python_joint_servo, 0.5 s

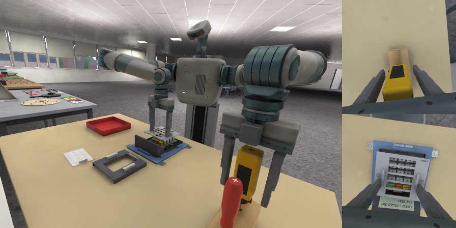R joints 99 20 -102 116 -87 78 -72, 491 -24 85, 0 0 -100, 22 98 0, 95. L joints 98 36 -101 60 99 -88 8, 761 365 131, 0 0 -100, 25 97 0, 77. Torso joints 643. Base. Camera 1103 351 376, -85 -44 -27, -47 88 5
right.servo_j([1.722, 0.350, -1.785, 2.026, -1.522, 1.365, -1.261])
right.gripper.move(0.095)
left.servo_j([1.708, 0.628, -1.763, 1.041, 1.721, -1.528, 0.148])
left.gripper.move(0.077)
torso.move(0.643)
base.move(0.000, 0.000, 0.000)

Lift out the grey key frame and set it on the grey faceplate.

right.servo_j([1.731, 0.367, -1.785, 1.671, -1.440, 1.399, -1.312])
right.gripper.move(0.085)
left.servo_j([1.725, 0.625, -1.802, 1.042, 1.748, -1.511, 0.146])
